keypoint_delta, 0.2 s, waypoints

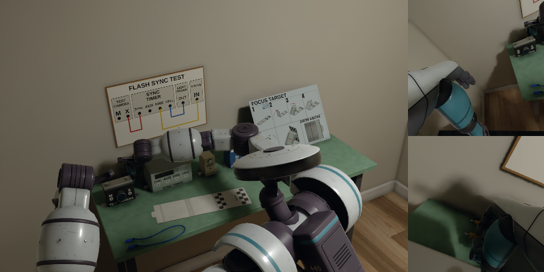R -418 1138 1573, -19 98 -8, -37 0 93, 0, tips 24 45 132, 27 70 134, 9 56 77. L -436 836 959, 0 100 0, 72 0 -69, 119, tips 22 14 152, 30 -130 154, 6 -130 154. Base. Camera 1162, -3 50 86, 100 6 0

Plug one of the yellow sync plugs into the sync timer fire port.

R499490500500500499500500499t501505498i502493496m500500500 L500500500 B500500500
